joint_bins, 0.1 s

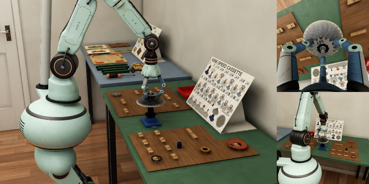R joints 22 13 122 3 40 -56, 354 -147 155, -2 0 -100, 86 52 -1, 64, tips 0 -40 147, 35 20 147, -35 20 146. Torso joints 291. Base. Camera -362 -1550 718, 40 86 -33, 91 -42 -1

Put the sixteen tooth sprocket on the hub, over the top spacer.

128 128 128 128 127 128 88 128 128 128 128 128 128 127 128 128 128 128 128 128
